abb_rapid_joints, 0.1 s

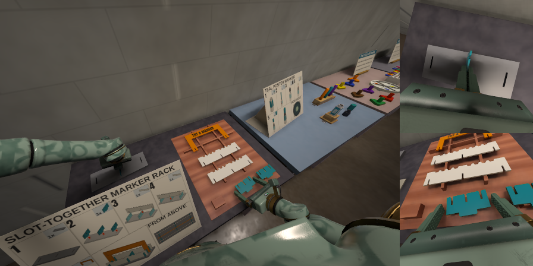R joints -36 49 -16 118 -31 -18 -106, 302 -290 19, 78 26 -56, 31 -95 -1, 110. L joints 90 26 -131 79 -136 66 70, 555 276 51, 31 33 -89, 30 -92 -24, 2. Torso joints 394. Base. Camera 125 -21 628, 66 -18 -73, -26 -97 0
T_ROB_R: MoveAbsJ [-36.2,49.0,-15.6,117.7,-30.5,-18.3,-106.2], vmax, fine, tool0;
T_ROB_R: g_MoveTo 109.9;
T_ROB_L: MoveAbsJ [90.4,25.9,-131.3,79.0,-135.8,66.2,70.3], vmax, fine, tool0;
T_ROB_L: g_MoveTo 2.5;
Set_torso [394.5];
Set_base [0.0,0.0,0.0];

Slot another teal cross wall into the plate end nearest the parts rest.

T_ROB_R: g_MoveTo 81.9;
T_ROB_L: MoveAbsJ [90.0,26.7,-130.7,79.4,-136.3,65.0,71.0], vmax, fine, tool0;
T_ROB_L: g_MoveTo 0.2;
Set_base [0.1,0.1,0.0];
